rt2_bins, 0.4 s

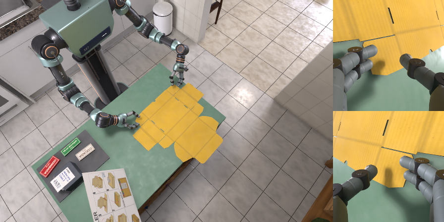R 535 -140 38, 39 67 -63, 32 -74 -59, 33, tips 0 -24 146, 12 23 147, -12 29 148. L 550 230 38, 33 -70 -63, -38 -71 59, 34, tips 0 24 146, 12 -23 147, -12 -30 149. Base. Camera 1003 -370 1251, -27 30 -91, 76 65 -1

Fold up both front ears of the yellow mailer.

0 66 111 128 128 128 133 219 128 128 128 128 128 128 128 124 126 58 111 128 128 128 133 219 128 128 128 128 128 128 128 132 126 128 128 128
